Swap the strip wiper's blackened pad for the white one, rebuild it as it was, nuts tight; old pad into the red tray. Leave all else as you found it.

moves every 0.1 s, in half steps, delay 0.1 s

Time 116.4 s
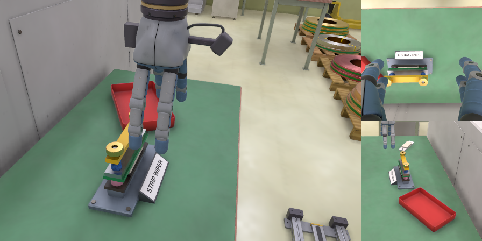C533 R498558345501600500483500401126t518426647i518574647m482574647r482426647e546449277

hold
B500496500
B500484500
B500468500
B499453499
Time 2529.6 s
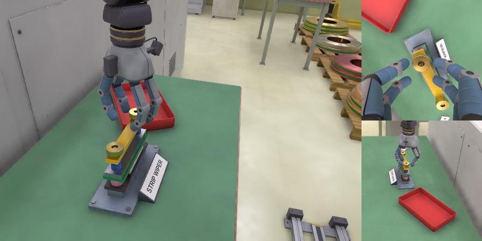C533 R481576372500600500583500444040t519472646i518528646m482528646r482472646e537456322

hold
Rt500503500i500497500m500497500r500503500
Rt500506500i500493500m500493500r500505500
Rt500509500i500495500m500495500
Rt500504500i500495500m500495500r500505500
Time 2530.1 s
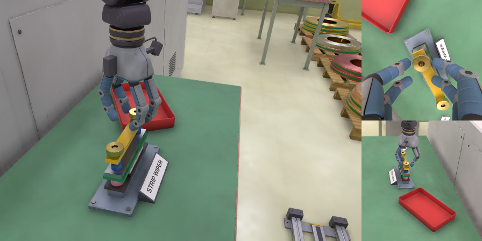C533 R481576372500600500583500444030t519477646i518523646m482523646r482476646e537456322

Rt500504500i500495500m500495500r500505500
Rt500499500r500505500
Rt500503499i500496499m500497499r500503499
Rt500508498i500490497m500492497r500508497
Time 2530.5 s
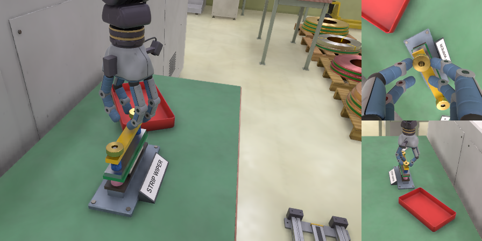C533 R481576372500600500583500444027t519478647i518521647m482519646r482481646e537456322

Rt500513496i500484494m500487495r500513495
Rm500488495r500512495
R502500500500494500500t500513496i500482494m500490497r500510497
R502500498500486500500m500495499r500505499
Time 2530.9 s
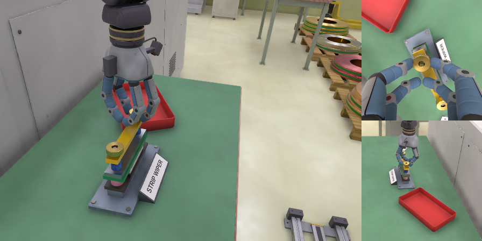C533 R481576372500600500584500446024t519480646i518521646m482507641r482493641e537456322

R506500497500470500500
R508500497500450500500t500511496i500484495m500499500r500501500
R512500497500426500500t499509497i500487496m500501501r500498501
R514500498500402500500t499508498i500490497m500504501r500496501
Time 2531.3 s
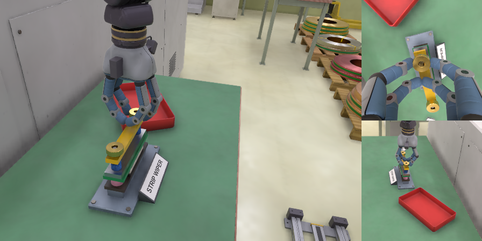C533 R482576371500600500597500476024t519480647i518520647m482507643r482493643e538456321

R516500500502388500500t499506498i500492498m500506502r500495502
R519500504502382502500i500493498m500506502r500494502
R517500506500380500500t500504499i500494498m500505502r500495502
R514500513500380500500i500493498m500503501r500497501
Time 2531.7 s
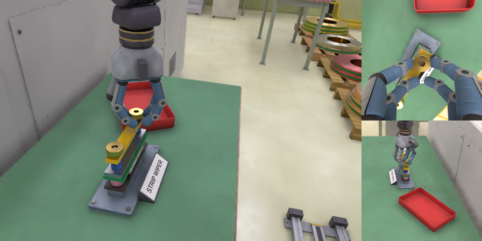C533 R486576372500600500585500553025t519480647i518521647m482513645r482487645e540455321

R512500515502382500500t500507498i500490497m500499499r500501499
R510498515502382502500i500489497m500497499r500503499
R506500515500380500500
R502500518500380500500
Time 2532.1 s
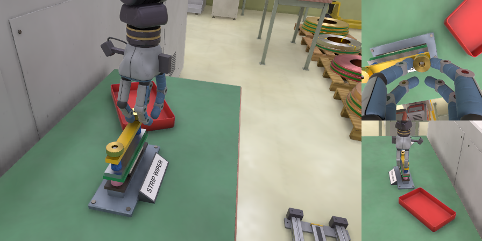C533 R488576375500600500519500598025t519480647i518521647m482511644r482488644e540455322

R498500518502382500500
R498500516502382500500t499506498i501492497m500502500r500498500
R492500515500382500500t499504498i501494498m500504501r500496501
R491500513500380500500i501495498
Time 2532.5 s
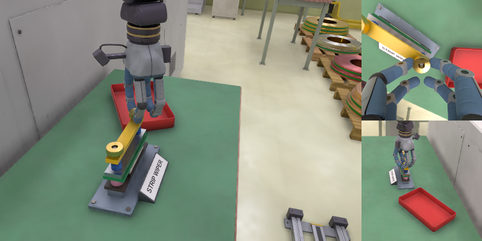C533 R487576378500600500440500580025t519480647i518521647m482512644r482487644e539456324

R487500512502380500500i501494498
R483500508502380500500t499508498i501489497m500497499r500503499
R483500506502382500500t500509497i501487496m500495498r500506498
R482500500500382500500t500510497i501486496m500493498r500507498
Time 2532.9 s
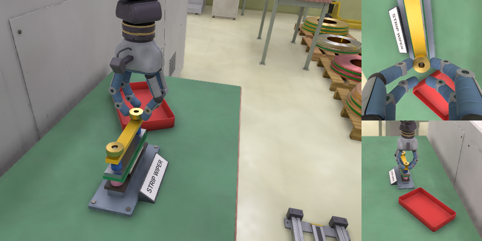C533 R484576380500600500401500510024t519480647i518520647m482512644r482488644e537458326

R482498498500382502500t499511496i501486495m500494498r500506498
R481500496500382502500i501485495
R485500492502382500500i501487495m500499499r500501499
R485500490502380500500t499510497i501489496m500501500r500499500
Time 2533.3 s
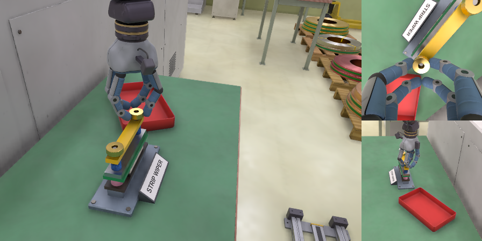C533 R481576379500600500425500434024t519480647i518520646m482507642r482492642e536458325

R488500485502380500500t499507498i501492498m500504502r500496502
R490498485500382502500t499508497i501491497m500503501r500497501
R496500482500382502500i501490497
R502500480500382500500i501490497
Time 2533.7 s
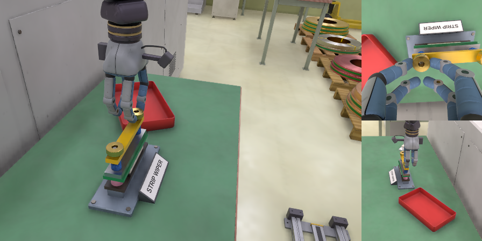C533 R479576376500600500498500400025t518480647i518520646m482510644r482490644e535458324

R502500482502392500500t500510497i501488496m500499499r500501499
R502500486502414500500t500512496i501486495m500496498r500504498
R503500492500444500500t500514496i501484495m500494498r500506498
Ri501483494
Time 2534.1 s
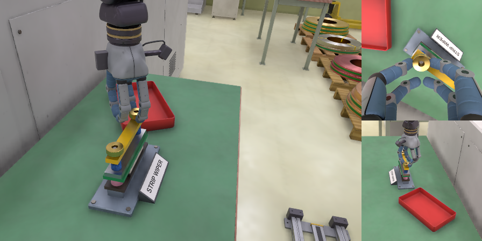C533 R479576373500600501553500415024t519480647i518520646m482508642r482491642e536457322

Ri501484494r500503499
R502500500500500500500t499510496i501487495m500501500r500499500
Rt499508497i501490497m500504501r500496501
R500500500500502500500t500504499i501495499m500502501r500498501
R500500500500508500500t500501500i500500501m500499500r500501500
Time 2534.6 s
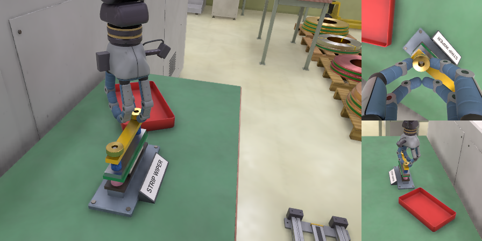C533 R480576373500600500557500418024t519480647i518520646m482509643r482491643e536457322

R498500502500520500500t501500500i500501500
R496500504500534500500m500499500r500501500
R497500508498558500500t500500499i500501500m500501500r500499500
R497500512498582500500t500499500i500501500m500502500r500498500
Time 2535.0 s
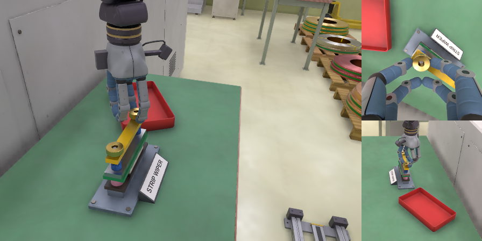C533 R479576374500600500536500407028t520478647i518522647m482508643r482492643e536457323

R500502514500598500500t500496499i500505499m500506500r500494500
R500502514500604500500t499492499i500508499m500515502r500486502
R502500516500606500500t499494500i500507500m500516503r500484503
R506500515498606500500t499498500i500503500m500514503r500487503
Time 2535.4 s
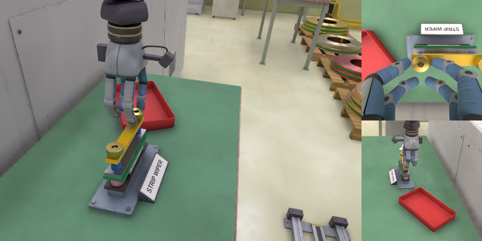C533 R479576377500600500467500406041t519471646i518528646m482519644r482481644e535458324

R510500513498606500500m500508502r500492502
R512500513498606500500i500499500r500496501
R513500511500606500500m500502501
R515500506500606498500
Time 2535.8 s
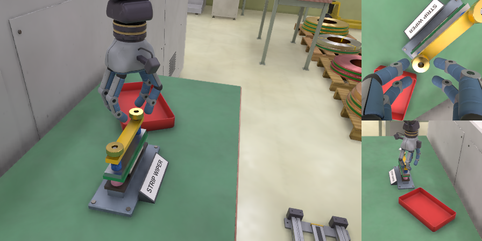C533 R481576380500600500412500453040t518472647i518528646m482527646r482473646e536458326

R516500502500606498500r500499500
R516500502498606500500
R516500498498606500500
R516500496500606500500
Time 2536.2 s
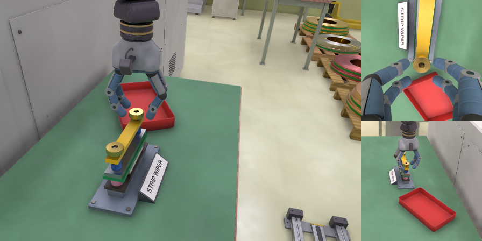C533 R485576380500600500403500526040t518472647i518528646m482528647r482473646e538457326

R513500492500606500500
R513500490500606500500
R509500489498606500500
R506500485498606500500
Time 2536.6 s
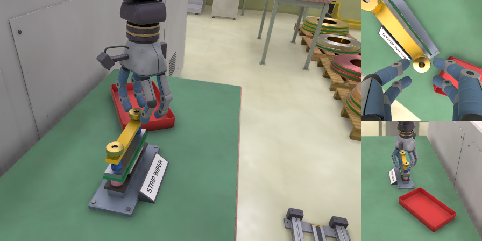C533 R487576378500600500446500584040t518472647i518528646m482528647r482472646e540456324

R505500487500584500500
R503500494500544500500
hold
hold
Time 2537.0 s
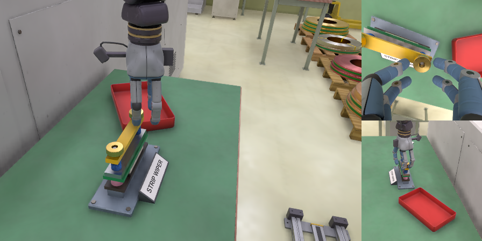C533 R488576377500600500482500598040t518472647i518528646m482528647r482472646e540455323

hold
Rt500503500i500497500m500496500r500503500
Rt500507500i500494500m500495500r500506500
Rt500505500i500491500m500495500r500509500
Rt500505500i500496500m500495500r500504500
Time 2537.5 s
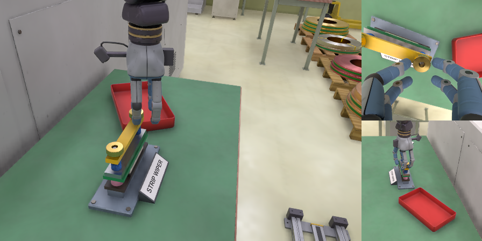C533 R488576377500600500481500598030t518477647i518523646m482524647r482477646e540455323

Rt500505500i500496500m500495500r500504500
Rt500502499i500497499m500497499
Rt500506498i500490497m500492497r500508498
Rt500509496i500484494m500487494r500513495
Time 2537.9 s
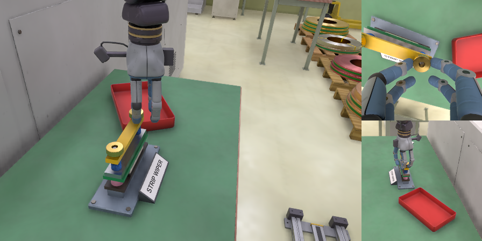C533 R488576377500600500481500598027t518479647i518522647m482519646r482481646e540455323

R500500500500496500500t500510496i500483494m500487495r500513495
R498500502500486500500t500512496i500482494m500490496r500510496
R498500504500468500500m500495499
R497500506500448500500
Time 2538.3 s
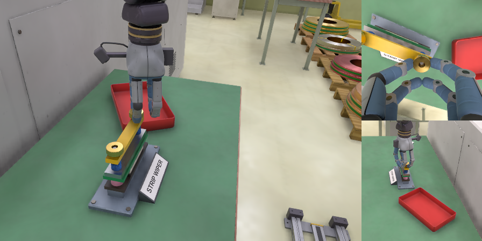C533 R488576377500600500471500596024t518480646i518521646m482507641r482493641e540456323

R495498509500428500500
R491500511502410500500
R489500511502396500500
R487500510502392500500
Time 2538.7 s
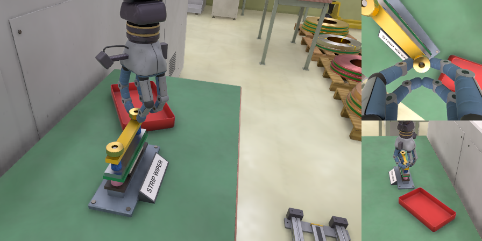C533 R486576379500600500423500563023t519481646i518520646m482507642r482493642e539457325

R487500510500392500500
R487500508500392500500t499510497i500485495m500499500r500501500
R484500504502390500500
R484498500502390502500t499510497i501486495
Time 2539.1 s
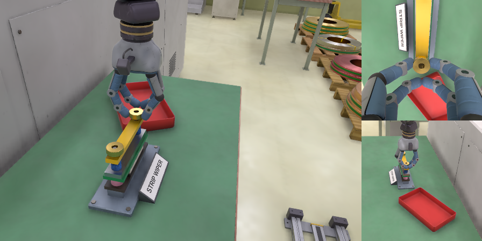C533 R483576380500600500400500503023t520481646i518520646m482507642r482493642e537458326

R484498500502390502500t499509497i501487496m500501500r500500501
R483500496500392500500t499509497i501488496m500502501r500499501
R485500492502392500500t499507497i501490497m500503501r500498501
R487500489500390502500i501491497m500503501r500497500
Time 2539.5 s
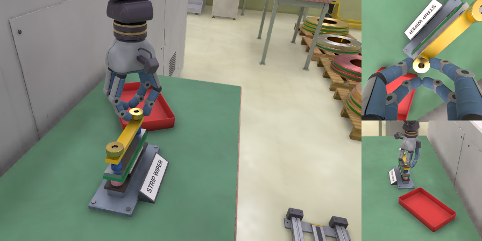C533 R480576379500600500432500427024t520480647i518520646m482509643r482492643e535458325

R492498485500390502500t499506498i501492498m500504501r500496501
R492500485502392502500t499509497i501489497m500499500r500500499
R498500482502392500500t499512496i501485495m500495498r500505498
R500500484502392500500i502484495m500493498r500506498
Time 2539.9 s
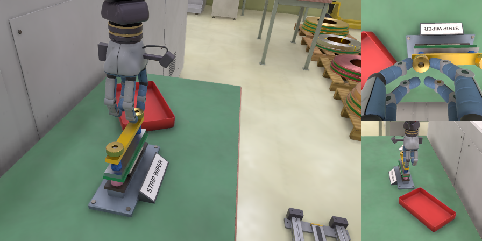C533 R479576376500600500501500400024t519479647i518519646m482509643r482491643e536458324

R498500486500400500500t499513495i502485494m500495498
R505498487500418500500t499511496i502487495m500499500r500501500
R503500492500446500500i502486495
R502500496500474500500i502486495
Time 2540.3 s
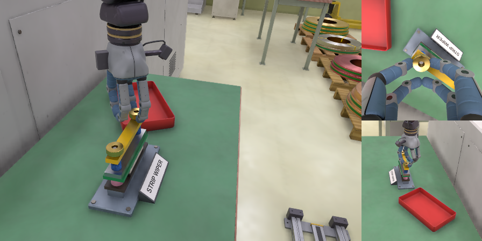C533 R480576373500600500555500417024t519480646i518520646m482507642r482493642e536457322

Ri502487496
Rt499510497i502487496m500500499
Ri502487496r500499500
R500500500500504500500t500505499i501493498m500500499r500499500
R500500500500508500500t501500500i500499500m500499500r500501500
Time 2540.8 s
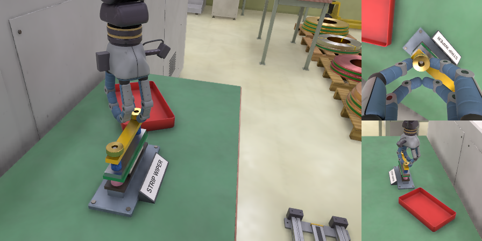C533 R480576373500600500557500418024t519479647i518520646m482507642r482492642e536457322

R498500502500520500500t500499500i500501500m500500501r500501500
R498500504500534500500m500501501r500499500
R497500508500558500500t500500499i500501500
R497500512500588500500t500499500i500501500m500502500r500498500
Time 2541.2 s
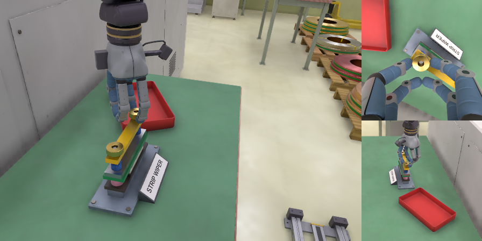C533 R479576374500600500542500409028t519477647i518521647m482508643r482492642e536457322

R498500516498608500500t500496500i500505500m500506501r500494501
R502500518498614500500t500492500i500507500m500515503r500485503
R504500518498616500500m500516503r500484503
R508502515500616500500t500497500i500503500m500513503r500487503
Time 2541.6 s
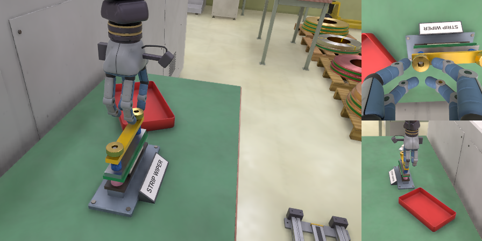C533 R479576377500600500460500408041t519470647i518527647m482519645r482480645e535458325

R512502515500616500500t500501500m500508502r500492502
R514500513498616500500m500504501
R515500508498616500500
R517500504498616498500
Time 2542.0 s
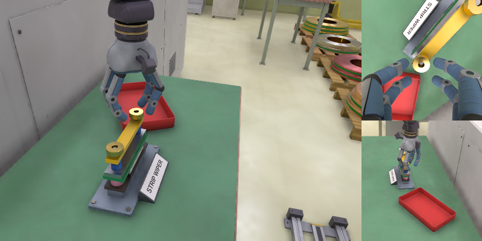C533 R482576380499600500406499466041t519471647i518528647m482527647r482473647e537458326

R518500502500616498500m500501500r500499500
R518500498500616500500
R515500494500616500500
R515500492498616500500
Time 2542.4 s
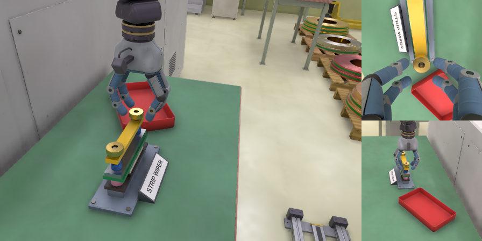C533 R485576380500600500411500545041t519471647i518528647m482528647r482472647e538457325

R513500488498616500500
R511500487500616500500
R506500483500616500500
R504500483498616500500
